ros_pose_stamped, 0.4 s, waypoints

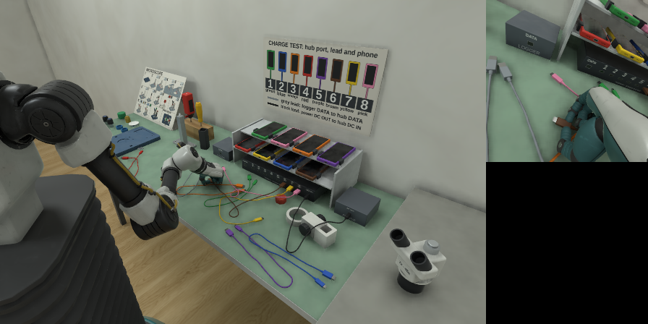R 447 -439 745, 19 8 -98, 41 -91 0, 1, tips 18 34 105, 19 56 107, 6 44 73, -10 40 64, -21 39 58. Base. Camera -536 -470 1442, 85 -9 -52, -13 -99 -4
pose: {position: {x: 0.4474, y: -0.4389, z: 0.7449}, orientation: {x: -0.972, y: -0.209, z: -0.102, w: 0.019}}
gripper: {position: 0.0006}
thumb: {thumb_x: 0.0177, thumb_y: 0.0344, thumb_z: 0.1054}
index: {index_x: 0.0186, index_y: 0.0563, index_z: 0.1073}
middle: {middle_x: 0.0061, middle_y: 0.0437, middle_z: 0.0725}
ring: {ring_x: -0.0103, ring_y: 0.0400, ring_z: 0.0645}
little: {little_x: -0.0214, little_y: 0.0394, little_z: 0.0580}
base: {forward: 0.0000, left: 0.0000, turn_left: 0.000}

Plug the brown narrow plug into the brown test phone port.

pose: {position: {x: 0.4460, y: -0.4383, z: 0.7495}, orientation: {x: -0.973, y: -0.208, z: -0.101, w: 0.021}}
gripper: {position: 0.0000}
thumb: {thumb_x: 0.0197, thumb_y: 0.0518, thumb_z: 0.0960}
index: {index_x: 0.0225, index_y: 0.0407, index_z: 0.0973}
middle: {middle_x: 0.0062, middle_y: 0.0437, middle_z: 0.0684}
ring: {ring_x: -0.0102, ring_y: 0.0400, ring_z: 0.0601}
little: {little_x: -0.0206, little_y: 0.0399, little_z: 0.0544}
